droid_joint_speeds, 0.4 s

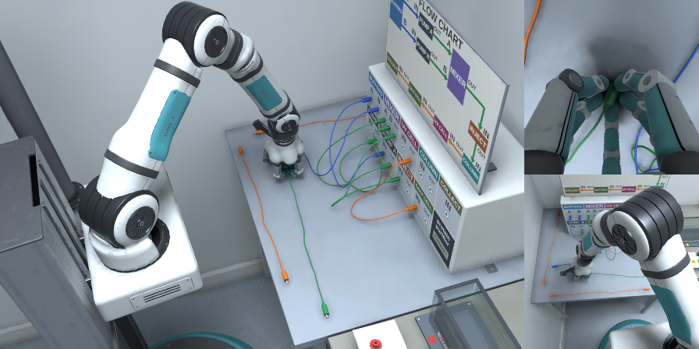R joints -31 44 110 31 20 30, 486 313 18, 4 23 -97, 89 -46 -7, 22, tips 0 -19 147, 18 -6 146, 11 15 147, -11 15 146, -18 -6 146. Torso joints 714. Camera 163 -771 1170, 16 68 -72, 94 -33 -10

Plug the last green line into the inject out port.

[0.17, -0.01, 0.18, 1.61, 0.03, -1.72, 1.00, 0.000, 0.013, -0.008, -0.021, 0.008, -0.011, -0.013, -0.018, -0.011, 0.013, -0.018, -0.012, 0.021, 0.008, -0.011, 0.000]
